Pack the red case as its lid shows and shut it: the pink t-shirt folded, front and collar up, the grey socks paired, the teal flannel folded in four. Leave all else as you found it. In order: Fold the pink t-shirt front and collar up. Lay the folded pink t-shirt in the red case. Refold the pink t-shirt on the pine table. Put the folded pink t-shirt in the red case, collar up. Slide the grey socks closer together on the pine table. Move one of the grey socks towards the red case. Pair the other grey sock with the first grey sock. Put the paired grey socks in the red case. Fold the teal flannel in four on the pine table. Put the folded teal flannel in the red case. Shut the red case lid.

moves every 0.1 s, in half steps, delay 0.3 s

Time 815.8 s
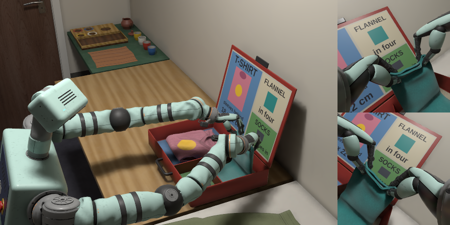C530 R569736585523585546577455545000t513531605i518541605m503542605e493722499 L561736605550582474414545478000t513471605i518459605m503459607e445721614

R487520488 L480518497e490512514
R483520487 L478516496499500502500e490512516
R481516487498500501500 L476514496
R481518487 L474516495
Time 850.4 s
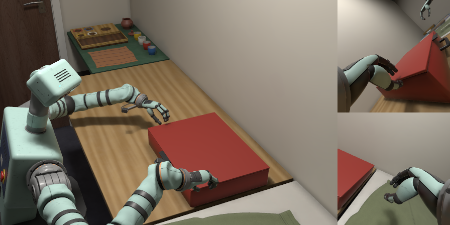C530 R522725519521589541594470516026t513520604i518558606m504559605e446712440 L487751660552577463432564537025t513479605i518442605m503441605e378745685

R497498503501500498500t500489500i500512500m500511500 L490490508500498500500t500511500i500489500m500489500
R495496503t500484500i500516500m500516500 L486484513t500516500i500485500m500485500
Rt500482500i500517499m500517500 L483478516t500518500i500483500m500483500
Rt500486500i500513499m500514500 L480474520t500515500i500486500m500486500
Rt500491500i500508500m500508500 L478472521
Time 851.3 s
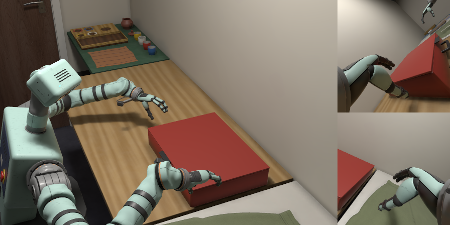C530 R522725520522588542594469516075t513495605i518583605m503583605e446712440 L481744666552577463432564537074t512504605i518418605m503418606e372740688

L473466526
L470464527
L468462529
L468460529
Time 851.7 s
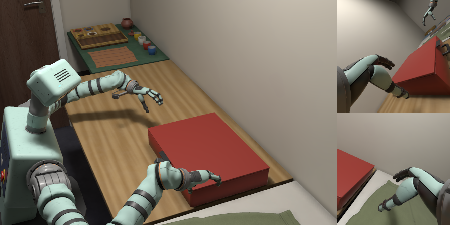C530 R522725520522588542594469516076t513495605i518583606m503583605e446712440 L475738671552577463432564537074t512504605i518418605m503417606e368735689

L468462527
L471464525e491490502
L474468522e500502500
L477474519e502508499
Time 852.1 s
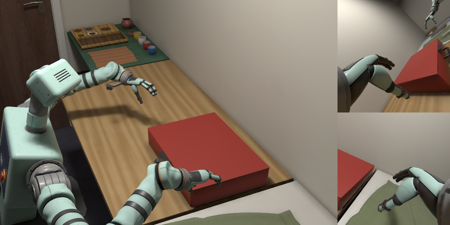C530 R521725520522588542594469516076t513495605i518583606m503583605e446712440 L469730678552577463432564537074t512504605i518418605m503417606e363731691

L484480514e504508499
L490486508e506506500
L493492502e506504500
Le506502500
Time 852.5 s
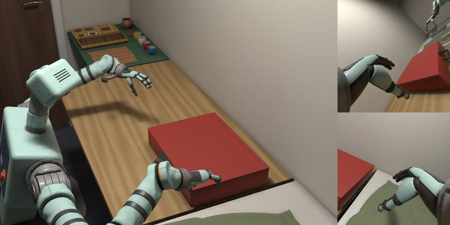C530 R521725520522588541594469516076t513495605i518583606m503583605e446712440 L464724682552577463432564537074t512504605i518418605m503417606e361731690

hold
hold
hold
hold
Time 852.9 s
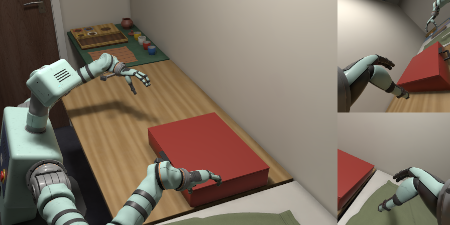C530 R521725520522588541594469516076t513495605i518583606m503583605e446712440 L463724683552577463432564537074t512504605i518418605m503417606e362732690

hold
hold
hold
hold
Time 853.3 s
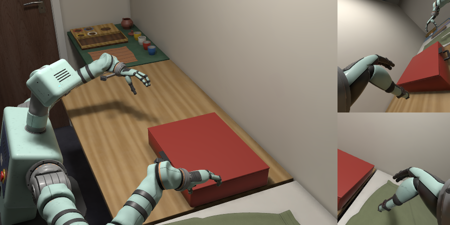C530 R522725520522588541594469516076t513495605i518583606m503583605e446712440 L464724683552577463432564537074t512504605i518418605m503417606e362732690

hold
hold
hold
hold
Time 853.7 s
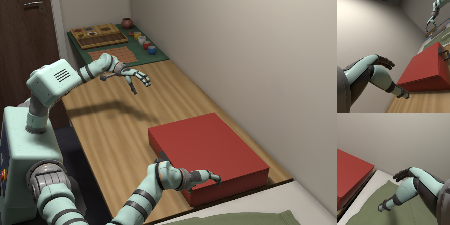C530 R521725520522588541594469516076t513495605i518583606m503583605e446712440 L464724683552577463432564537074t512504605i518418605m503417606e362732690

done
